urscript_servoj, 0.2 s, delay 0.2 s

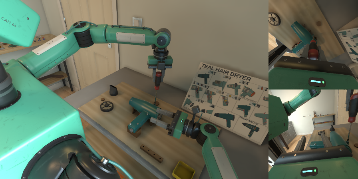R joints 33 60 -42 110 153 -63 95, 471 -176 177, -17 99 0, 99 17 -1, 56. L joints 106 4 -96 70 107 -90 -74, 632 -74 243, -1 -1 -100, 66 -75 0, 29. Torso joints 572. Base. Camera 39 -394 651, 64 51 -58, 63 -77 2
servoj([0.5776, 1.0455, -0.7307, 1.9143, 2.6688, -1.0911, 1.6538]) # right
rq_move(125) # right
servoj([1.8532, 0.0697, -1.6768, 1.2180, 1.8712, -1.5788, -1.2870]) # left
rq_move(188) # left
set_torso([0.572])
set_base([0.000, 0.000, 0.0000])

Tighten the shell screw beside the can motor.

servoj([1.8083, 0.0605, -1.6101, 1.2018, 1.8077, -1.6302, -2.1738]) # left
rq_move(255) # left
set_base([0.000, 0.000, 0.0001])
